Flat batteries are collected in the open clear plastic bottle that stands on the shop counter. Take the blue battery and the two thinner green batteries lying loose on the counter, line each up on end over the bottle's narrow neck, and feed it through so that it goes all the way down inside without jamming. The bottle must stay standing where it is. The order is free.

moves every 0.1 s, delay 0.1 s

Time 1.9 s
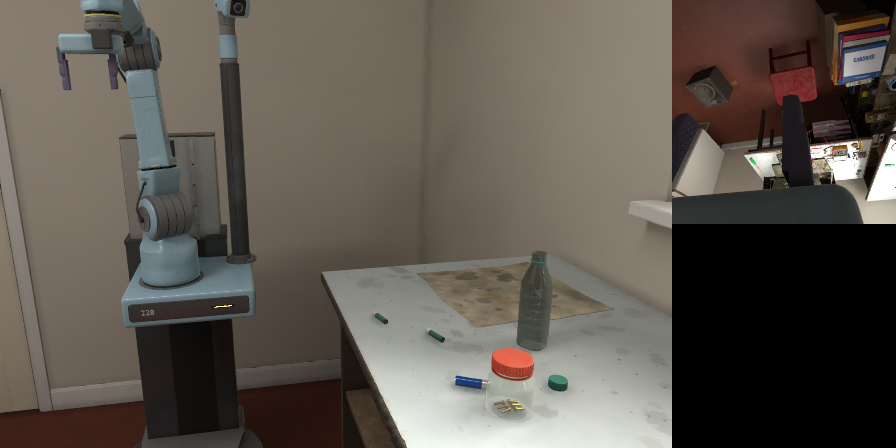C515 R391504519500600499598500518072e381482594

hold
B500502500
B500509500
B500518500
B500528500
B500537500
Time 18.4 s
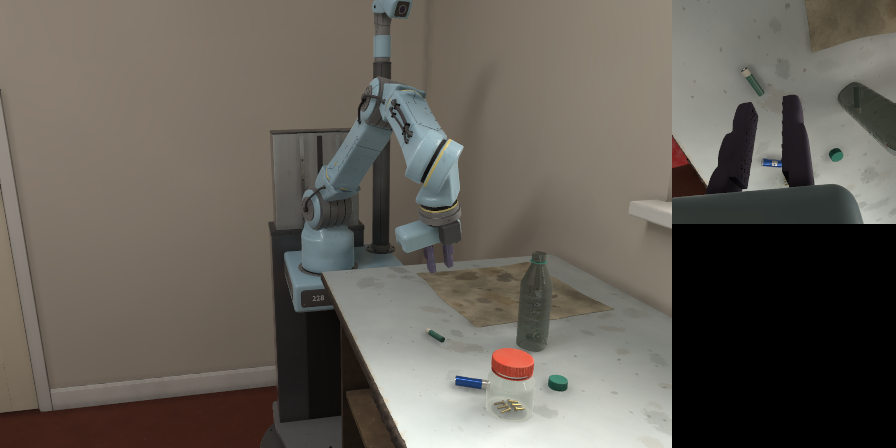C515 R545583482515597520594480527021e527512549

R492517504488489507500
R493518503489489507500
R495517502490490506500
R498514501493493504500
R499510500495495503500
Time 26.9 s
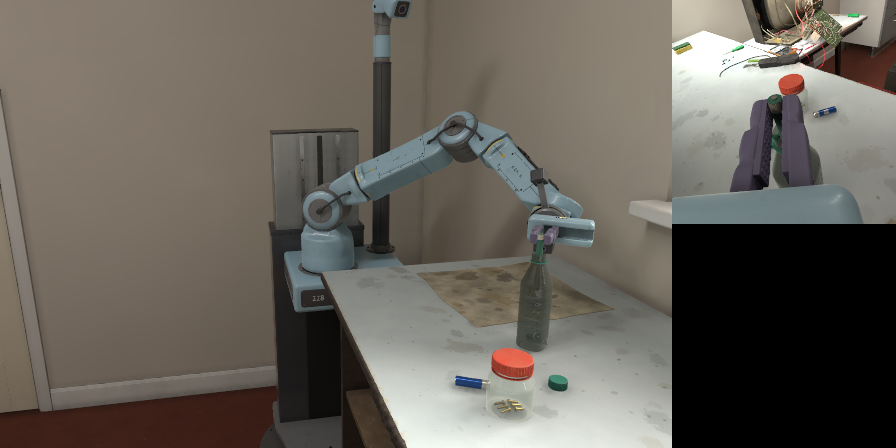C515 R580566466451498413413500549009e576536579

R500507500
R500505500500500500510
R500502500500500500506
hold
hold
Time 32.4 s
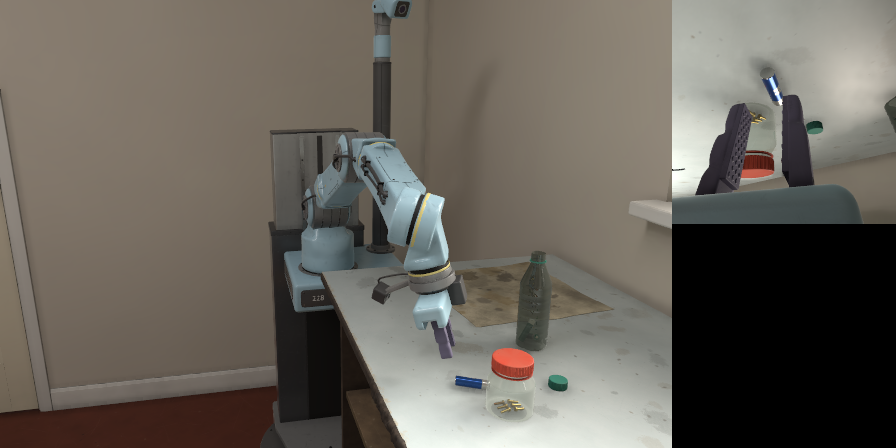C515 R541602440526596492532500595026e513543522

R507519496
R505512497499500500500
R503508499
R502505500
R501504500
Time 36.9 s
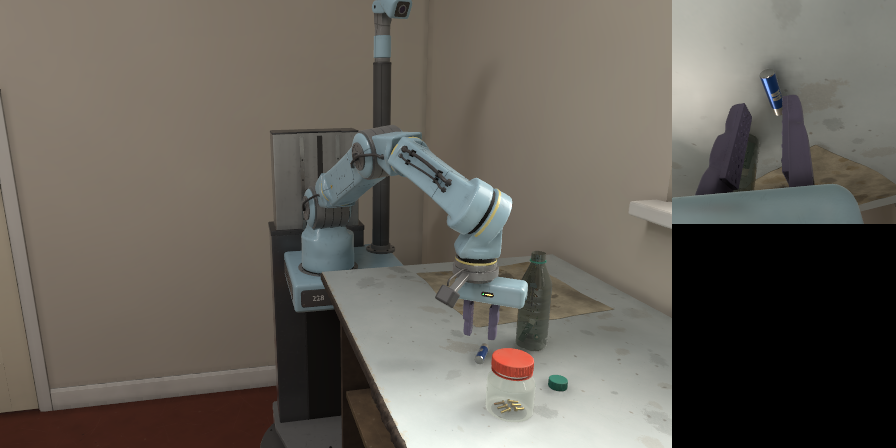C515 R552604454500600500410500544026e521538527

R503520501
R501514501
R500509500
R500505500
R500503500
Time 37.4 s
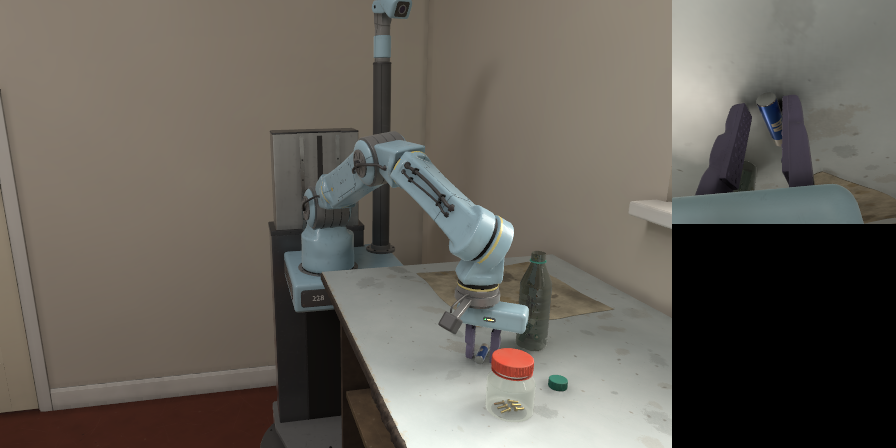C515 R553611454500600500410500544026e522540526

hold
R500501500
hold
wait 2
R500500500500500500474
hold
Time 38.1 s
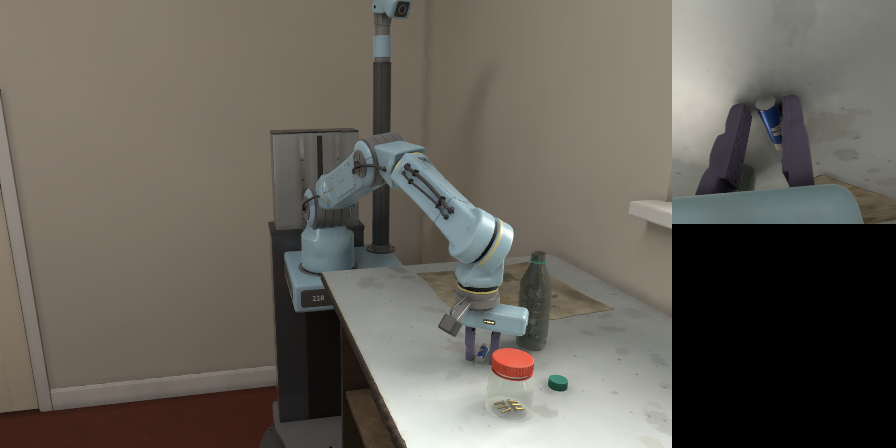C515 R553612454500600500410500544026e522540526

hold
hold
hold
hold
hold
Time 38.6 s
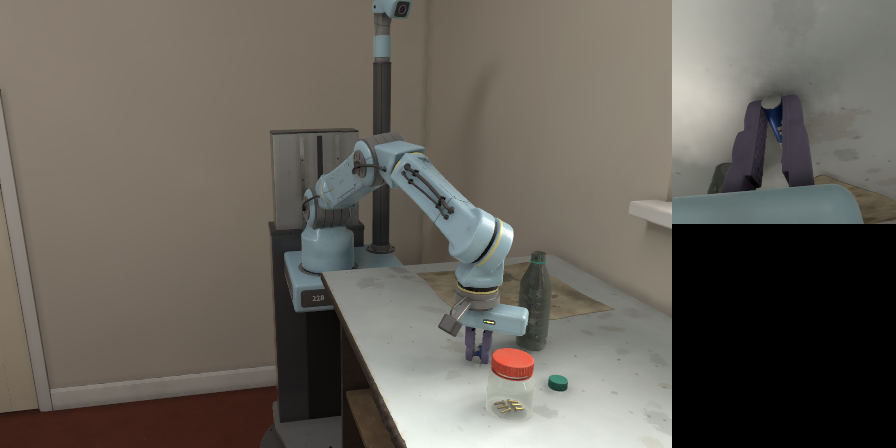C515 R553612454500600500410500544013e522540526

hold
R500490500
R501479500
R502466501498500501500
R504459502496500502500
R507451504494500503500
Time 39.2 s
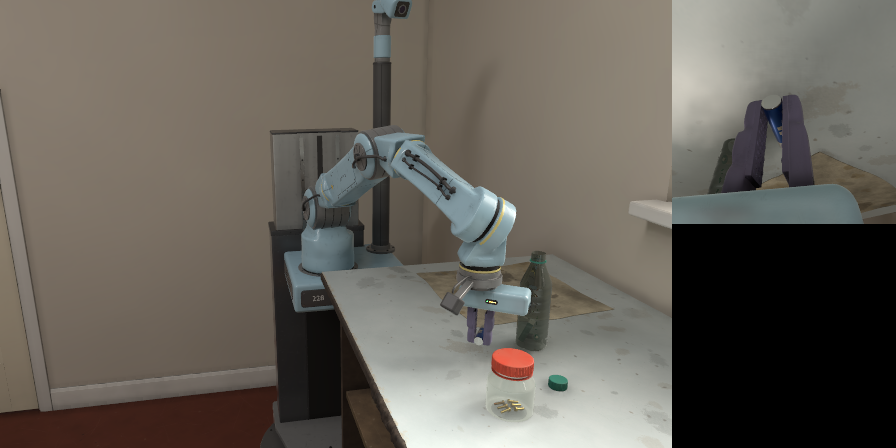C515 R554599454499600497410500544013e522534529

R510449506493501504500
R513449507491501506500
R515450508489501507500
R518452510487501507500
R520453510485500508500
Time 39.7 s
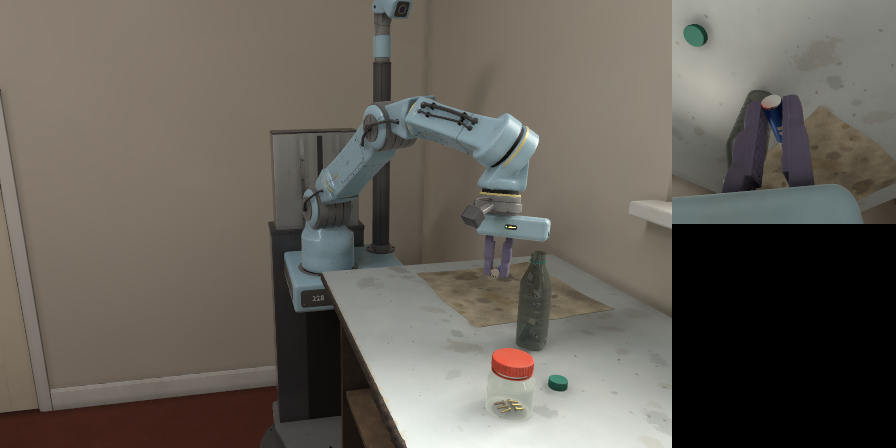C515 R561571459488597479411500546013e529522541

R521458511484500509500
R520467509484501509500
R519474508484501509500
R517480507483501509500
R514486505483501509500
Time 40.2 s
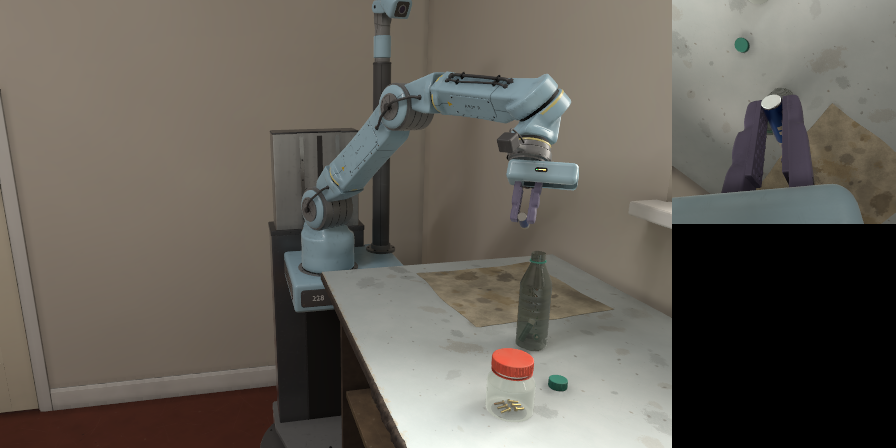C515 R572554463473583451412499547013e539515555

R512491504483501509500
R511496502483501509500
R508501500484501509500
R505507498484501509500
R503510497484501509500
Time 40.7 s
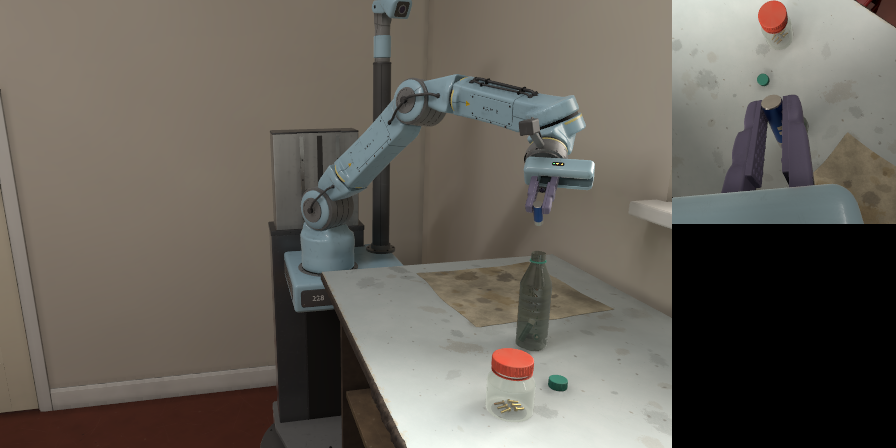C515 R577553464459558430413499550013e548514564

R502511498486501507500
R500512498489500506500
R499510498493500504500
R499508499497500502500
R500505499499500501500
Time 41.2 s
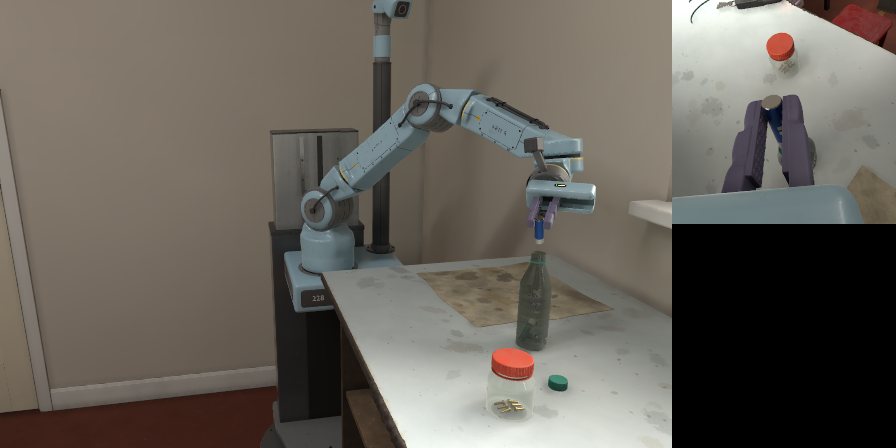C515 R577558463454541421414500550013e554517567

R500502500
hold
hold
R500502501
R501504501
R501505501
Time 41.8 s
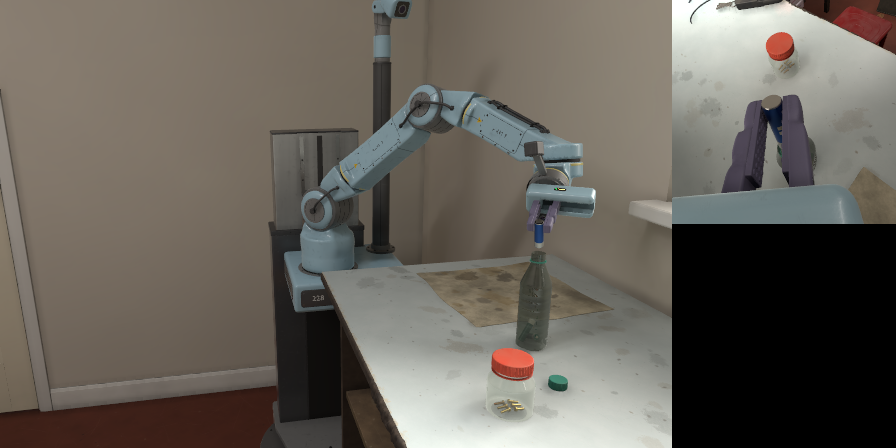C515 R577559463454541421414500551013e555518567

R501505500
R500505500
R499504499499500500500
R499501500495500502500
R501499501491500505500
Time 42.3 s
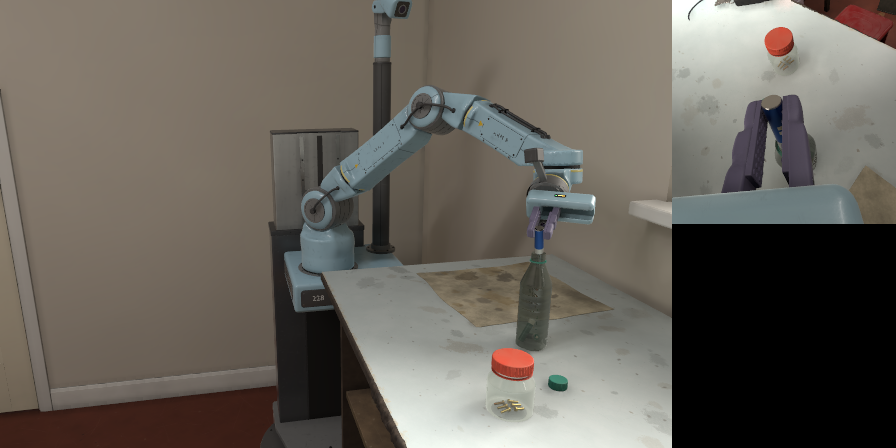C515 R577561463454539421414500551013e556519567

R503499503488500507500
R503500504486500508500
R503500505485500508500
R503501505485500508500
R502502505488500507500
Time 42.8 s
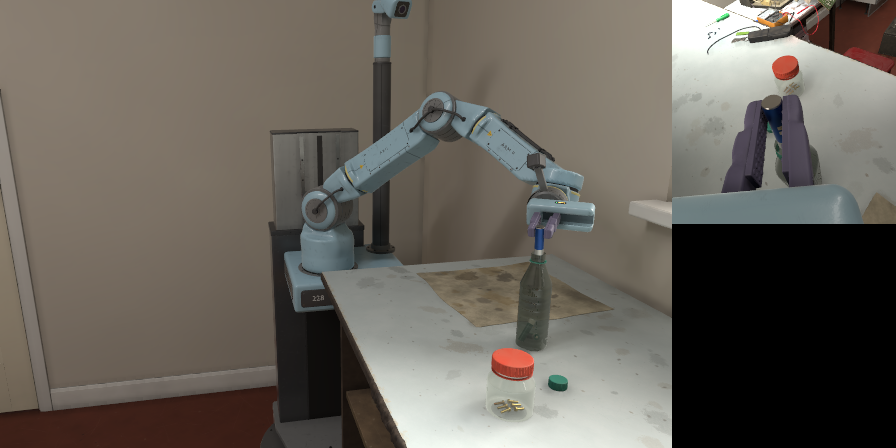C515 R578561465450513414414501551013e565525573

R502503504492500505500
R501502502496500502500
hold
hold
R500506500
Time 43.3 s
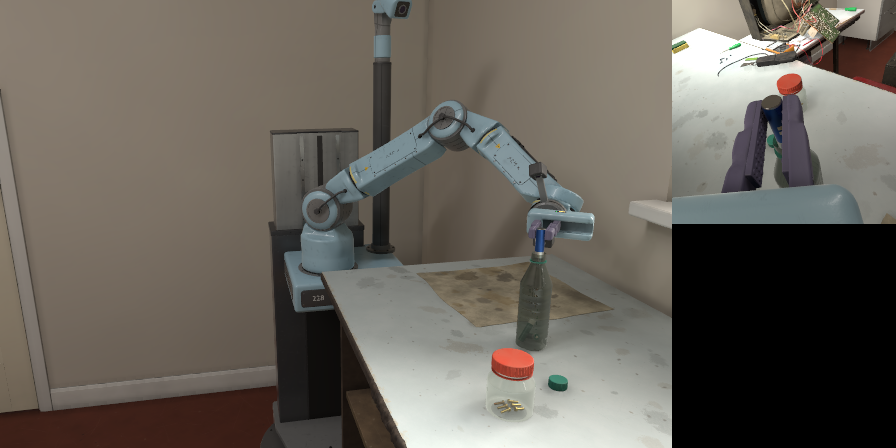C515 R579562466450501414414501550013e568528574

R500512501
R500513501
R500511500
R500508500
R500505500500500501510
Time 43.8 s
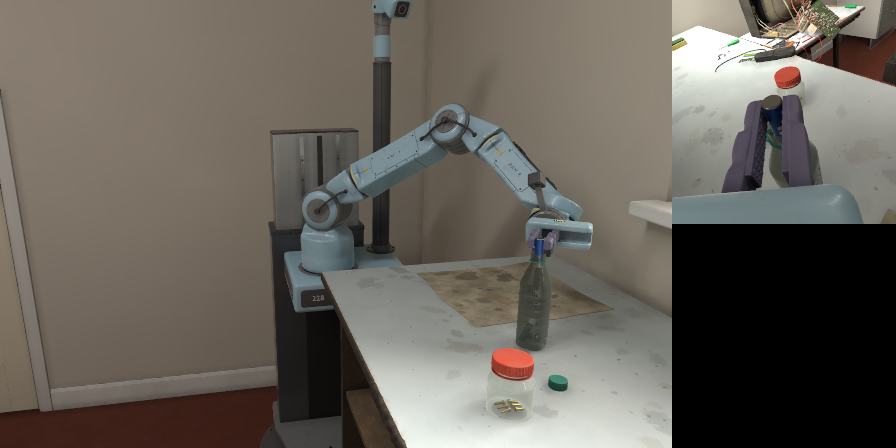C515 R579568466450501414414501550013e570530574

R499502501500500500507
R499501500500500500500
hold
hold
hold
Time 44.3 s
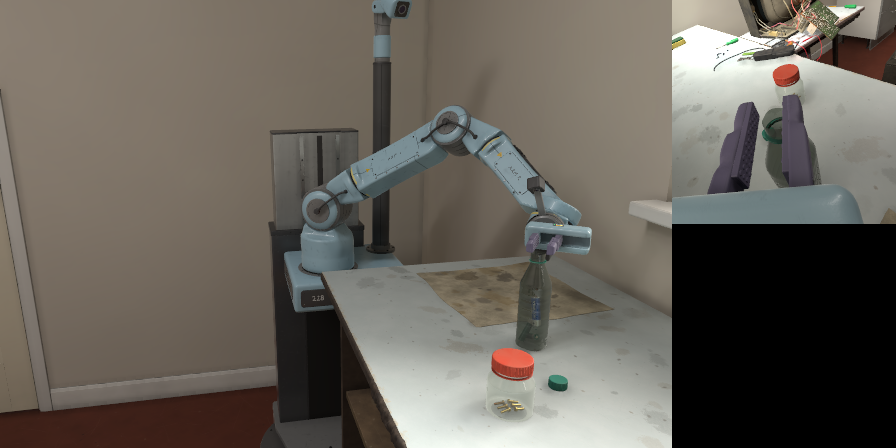C515 R579568466450501414414501550020e570531574

hold
hold
hold
R500494501
R500487502500500500508
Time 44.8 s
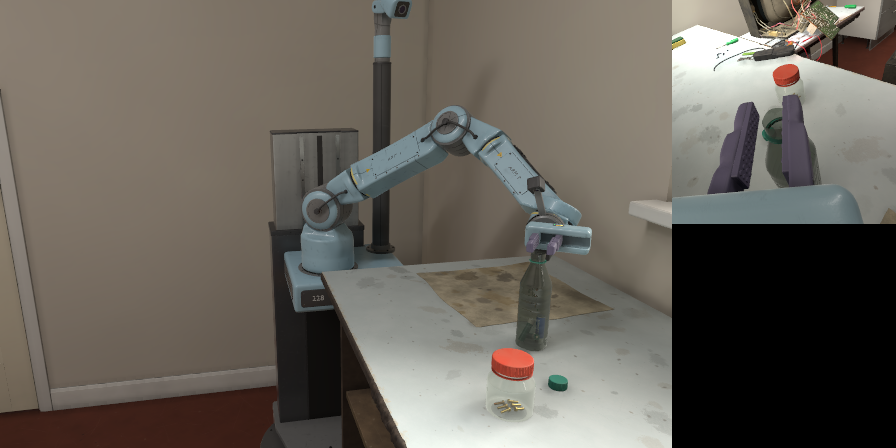C515 R579568467450501414414500550020e570530574

R500479506
R501475511500500500540
R501470520
R501469529500500500534
R501473536
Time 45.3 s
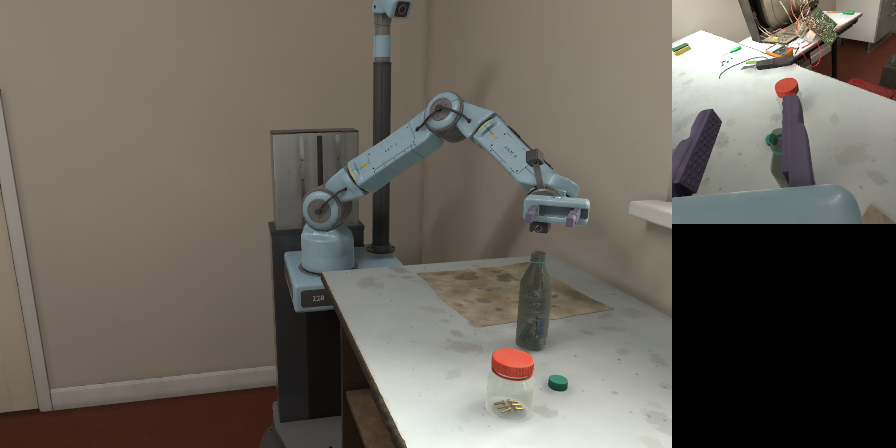C515 R579554475450501413413501550066e566520583

R502479538
R502486535
R501490531
R501495522
R500497514
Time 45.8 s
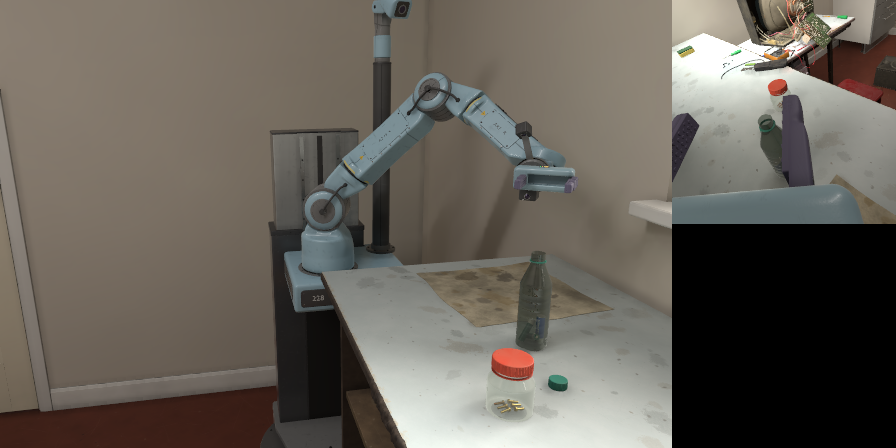C515 R580546493450501413413501550072e562511596

R500499507
hold
R500500500
hold
hold
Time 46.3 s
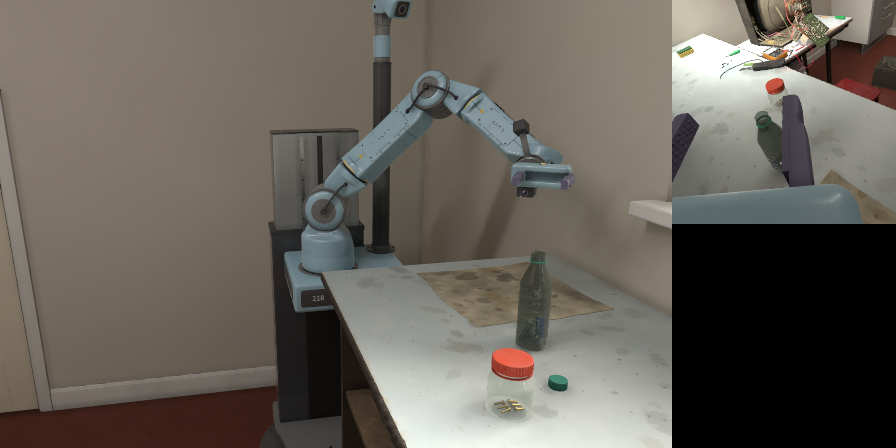C515 R580546495450501414414501550072e561511597

hold
hold
hold
hold
hold
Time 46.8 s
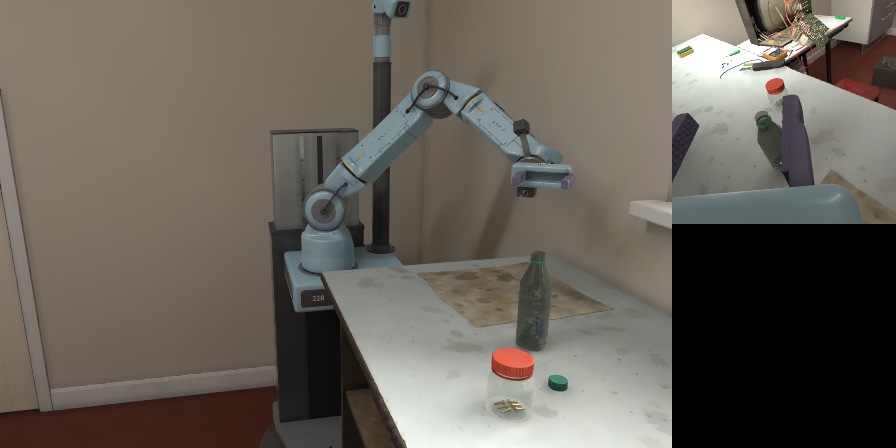C515 R580546495450501414414501550072e561511597

done
